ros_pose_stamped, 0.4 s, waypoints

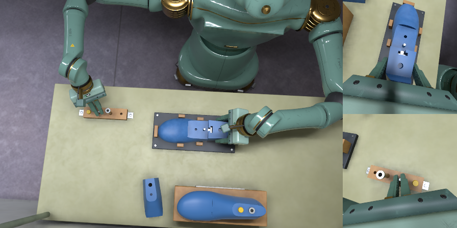R 542 -478 39, 45 25 -85, 49 -87 0, 6. L 566 -41 69, 4 -49 -87, -100 -7 0, 65. Base. Camera 747 -176 1114, -20 -3 -98, -12 99 -1
right_pose: {position: {x: 0.5425, y: -0.4775, z: 0.0386}, orientation: {x: -0.931, y: -0.244, z: -0.261, w: 0.067}}
right_gripper: {position: 0.0064}
left_pose: {position: {x: 0.5661, y: -0.0406, z: 0.0688}, orientation: {x: 0.706, y: -0.661, z: 0.187, w: 0.173}}
left_gripper: {position: 0.0647}
base: {forward: 0.0000, left: 0.0000, turn_left: 0.000}

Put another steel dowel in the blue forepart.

right_pose: {position: {x: 0.5423, y: -0.4777, z: 0.0386}, orientation: {x: -0.931, y: -0.244, z: -0.262, w: 0.067}}
right_gripper: {position: 0.0000}
left_pose: {position: {x: 0.5653, y: -0.0385, z: 0.0512}, orientation: {x: 0.705, y: -0.662, z: 0.187, w: 0.173}}
left_gripper: {position: 0.0547}
